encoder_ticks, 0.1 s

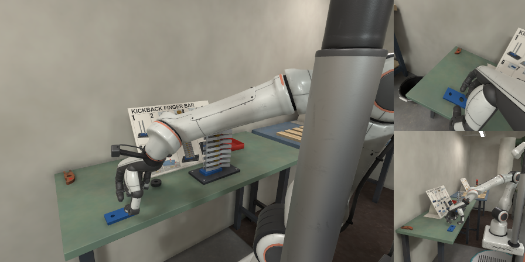R joints -35 -24 138 -24 36 41, 410 257 42, -6 27 -96, 100 3 -5, 28, tips 23 32 154, 24 101 156, 9 62 105, -14 57 94, -30 56 84. Torso joints 275. Base. Camera -156 380 451, 79 -53 -30, -55 -84 2
1647,1775,3615,1772,2454,2510,28,23,32,154,24,101,156,9,62,105,-14,57,94,-30,56,84,275,0,0,2048

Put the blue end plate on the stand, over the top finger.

1651,1800,3610,1772,2432,2520,28,23,32,154,24,101,156,9,62,106,-14,57,94,-30,56,85,275,0,0,2048
